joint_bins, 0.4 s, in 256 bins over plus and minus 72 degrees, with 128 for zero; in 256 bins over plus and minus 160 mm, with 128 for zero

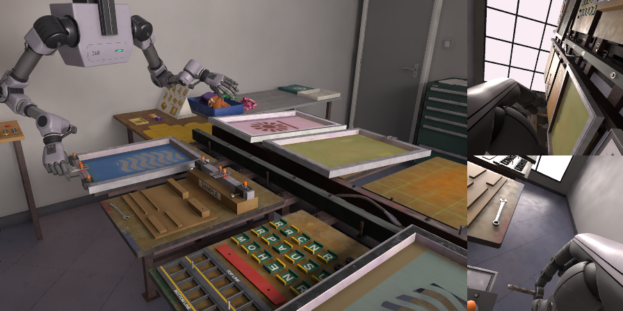R joints -47 19 123 -14 -48 67, 229 -365 78, 7 16 -98, 78 -63 -4, 5, tips 14 32 124, 21 58 125, 5 45 62, -12 43 56, -28 40 51. L joints -24 35 132 -10 -51 4, 427 413 282, 42 53 -74, -90 36 -26, 96, tips 15 12 123, 26 -105 124, 5 -106 125, -16 -106 122, -40 -102 103. Torso joints 707. Base. Camera 1501 -1033 668, -54 76 -36, 81 58 0

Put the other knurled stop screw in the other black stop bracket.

132 121 109 124 144 125 0 128 128 128 128 128 128 128 128 128 128 128 128 128 128 128 128 128 128 128 128 128 255 128 128 128 128 128 128 128 128 128 128 128 128 128 128 128 128 128 128 128
